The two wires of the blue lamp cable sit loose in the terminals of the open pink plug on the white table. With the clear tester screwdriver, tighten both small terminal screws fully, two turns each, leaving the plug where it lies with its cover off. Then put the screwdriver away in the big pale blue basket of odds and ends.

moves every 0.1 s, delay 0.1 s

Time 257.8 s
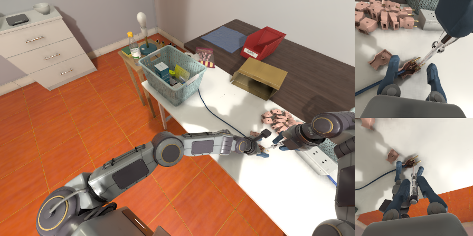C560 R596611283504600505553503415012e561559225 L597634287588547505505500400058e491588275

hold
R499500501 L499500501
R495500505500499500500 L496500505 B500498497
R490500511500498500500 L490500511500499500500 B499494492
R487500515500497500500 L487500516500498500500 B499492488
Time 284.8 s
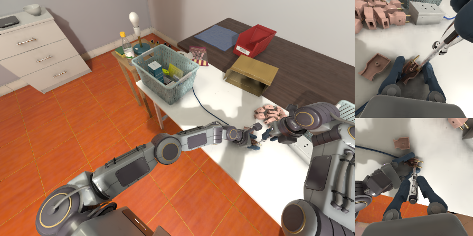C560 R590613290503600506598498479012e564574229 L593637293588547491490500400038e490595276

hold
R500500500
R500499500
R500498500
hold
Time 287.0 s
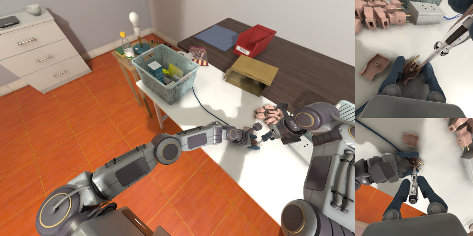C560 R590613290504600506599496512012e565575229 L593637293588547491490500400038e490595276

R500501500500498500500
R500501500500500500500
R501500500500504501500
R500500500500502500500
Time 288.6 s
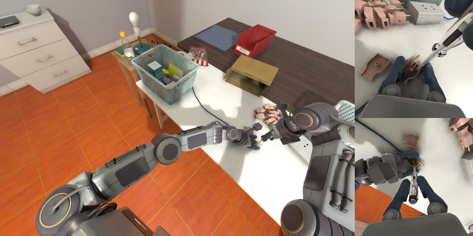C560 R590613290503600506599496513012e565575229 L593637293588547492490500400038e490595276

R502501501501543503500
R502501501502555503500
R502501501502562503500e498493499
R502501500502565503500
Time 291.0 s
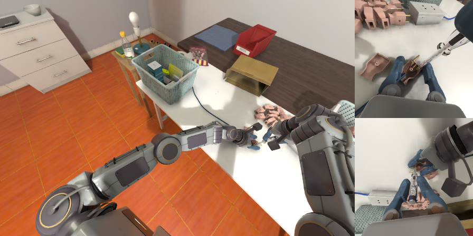C560 R590613288504600505425499566012e556557227 L593637293588547491490500400038e490595276

hold
R500500500500494500500
R500499500500489500500
R500497500499488500500
R500496501499489500500
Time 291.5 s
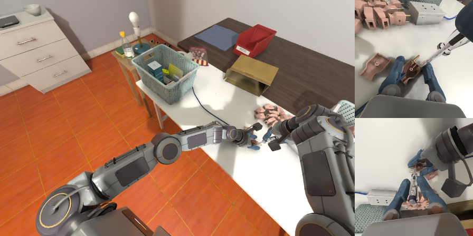C560 R590613288503600506422499563012e556557226 L593637293588547491490500400038e490595276

R501497501499484499500
R501498500500474498500
R502499500499460498500
R502499500499449498500
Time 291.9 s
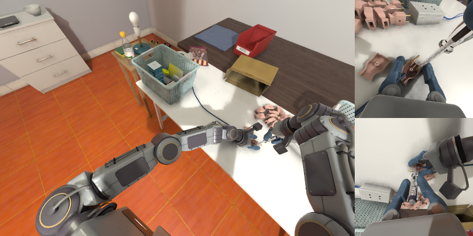C560 R591612288503600505411501546012e556557226 L593637293588547491490500400038e490595276

R502500501498442497500
R502500501498440497500
R501500502498439497500
R501500502498439497500
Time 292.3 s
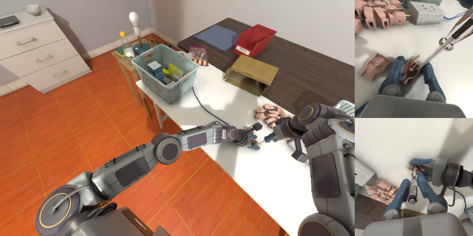C560 R591612288503600505401504483012e557557226 L593637293588547492490500400038e490595276

R500500502498439497500
R500500502499439497500
R500501502498438497500
R500500502498438497500
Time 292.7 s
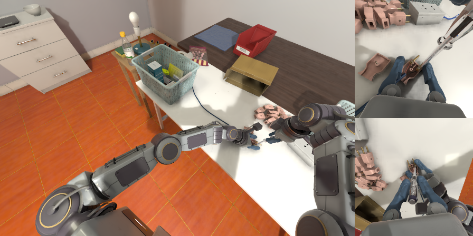C560 R592612289503600505438506422012e559561227 L593637293588547492490500400038e490595276

R499500501498439497500
R499500501498439497500
R498501502498439497500
R498501502498439497500
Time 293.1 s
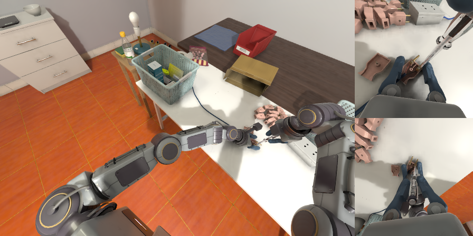C560 R591612290503600505508505400012e562567228 L593637293588547492490500400038e490595276

R498501501498439497500
R498500500499442497500
R498501500499459498500
hold
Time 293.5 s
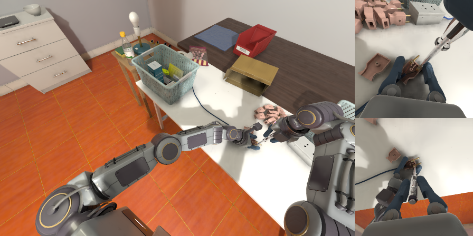C560 R591612290503600505572501431012e564572229 L593637293588547492490500400038e490595276

R499502500500493500500
hold
R500500500
hold
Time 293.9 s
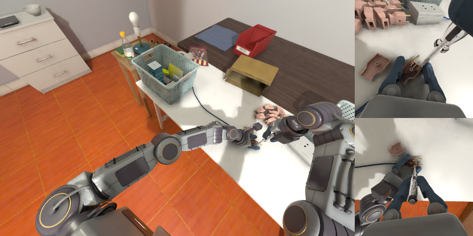C560 R590612290503600506584501446012e564573229 L593637293588547492490500400038e490595276

hold
hold
hold
R500500501500501500500
R499500501500503500500
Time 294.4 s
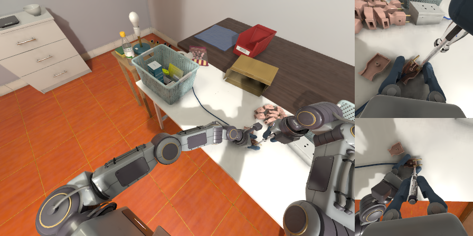C560 R591612290503600506584501446012e564573229 L593637293588547492490500400038e490595276

hold
hold
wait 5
R500502500500502500500
R500502500500503500500
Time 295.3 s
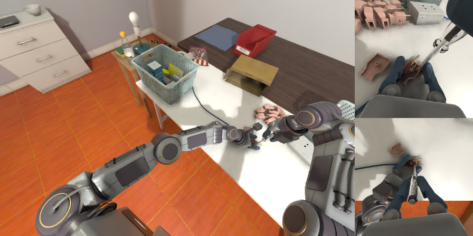C560 R590612291503600506582501443012e564573229 L593637293588547492490500400038e490595276

R499502500500499500500
R499501500499494500500
R499501501500498500500
R499500501500504500500
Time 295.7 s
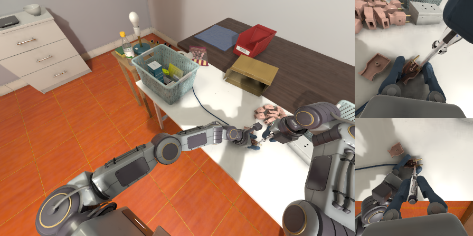C560 R590613291503600506583500444012e564573229 L593637293588547492490500400038e490595276

R499500501500503500500
R499501500500497500500
R500501500500496500500
R500501500500499500500
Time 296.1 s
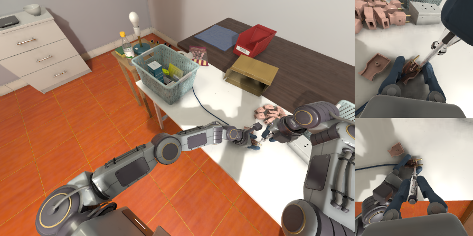C560 R590613291504600505582500443012e564573229 L593637293588547492490500400038e490595276

R500501500500502501500
hold
hold
hold
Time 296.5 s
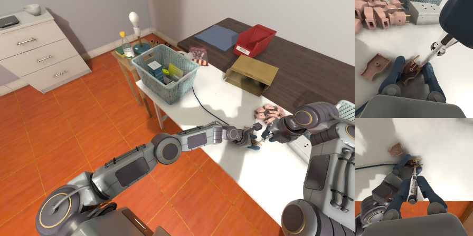C560 R590613291503600505583500444012e564574229 L593637293588547492490500400038e490595276

hold
hold
R499500499
hold
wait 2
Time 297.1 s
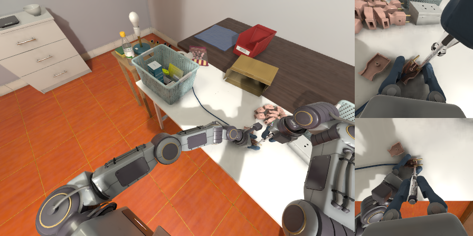C560 R590613291503600505582501443012e564573229 L593637293588547491490500400038e490595276

R500501500501511500500
R501501500501524501500e500499500
R502501500501540502500
R502502500501551503500
